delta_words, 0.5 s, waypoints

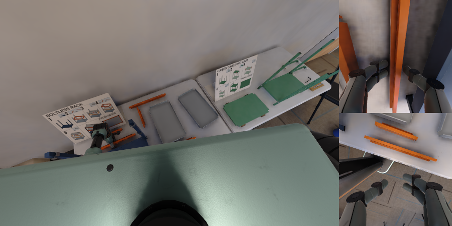R 229 720 49, -6 100 -4, 71 7 70, 31, tips 0 -25 145, 12 23 146, -12 23 146. L -439 907 154, -7 98 -21, 42 -16 -89, 32, tips 0 25 145, 12 -24 147, -12 -24 147. Base. Camera 929, 0 91 41, 100 0 0

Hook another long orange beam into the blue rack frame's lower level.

R right 0 open 1t500500500i500501500m500501500 L down 2 tipaway 0 close 10t500495500i500505500m500505500 B500500500
